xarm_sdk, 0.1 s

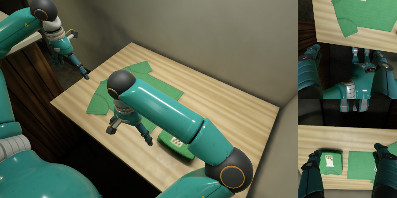R 362 -82 1027, 0 0 -100, 0 100 0, 126, tips 0 -75 146, 12 74 147, -12 74 147. L 441 250 1099, 0 0 -100, 0 -100 0, 126, tips 0 75 145, 12 -74 147, -12 -74 147. Base. Camera 145 -298 1578, 53 34 -78, 52 -85 -2
right.set_servo_cartesian([362.3, -82.4, 1026.7, 180.0, 0.0, 179.9])
right.set_gripper_position(850)
right.move_thumb(0.0, -74.9, 145.6)
right.move_index(11.5, 73.6, 146.7)
right.move_middle(-11.5, 73.6, 146.7)
left.set_servo_cartesian([441.0, 250.1, 1098.6, 179.9, -0.1, 0.0])
left.set_gripper_position(850)
left.move_thumb(0.0, 75.1, 145.4)
left.move_index(11.5, -74.1, 146.5)
left.move_middle(-11.5, -74.1, 146.5)
base.move(0.0, 0.0, 0.0)

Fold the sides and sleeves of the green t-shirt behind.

right.set_servo_cartesian([362.7, -83.1, 1026.5, 180.0, 0.0, 179.9])
left.set_servo_cartesian([441.4, 249.3, 1098.6, 180.0, 0.0, 0.0])
base.move(3.3, 2.6, -0.2)
